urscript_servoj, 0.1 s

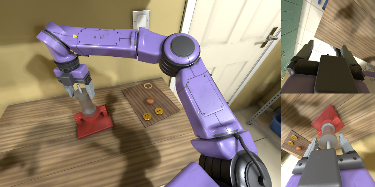R joints 122 17 71 73 86 111 56, 545 -59 195, 0 0 -100, 65 76 0, 71. L joints 161 -16 -38 103 51 -87 -16, 439 390 216, 0 0 -100, 0 -100 0, 94. Torso joints 642. Base. Head -35 44. Camera 118 -47 542, 59 -41 -70, -57 -82 0
servoj([2.1319, 0.2958, 1.2345, 1.2759, 1.4947, 1.9441, 0.9728]) # right
rq_move(61) # right
servoj([2.8081, -0.2838, -0.6568, 1.7918, 0.8835, -1.5121, -0.2842]) # left
rq_move(0) # left
set_torso([0.642])
set_base([0.000, 0.000, 0.0000])
set_head([-0.6054, 0.7685])

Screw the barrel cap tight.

servoj([2.1379, 0.2957, 1.2258, 1.2786, 1.5066, 1.9334, 0.2612]) # right
set_base([0.000, 0.000, 0.0002])
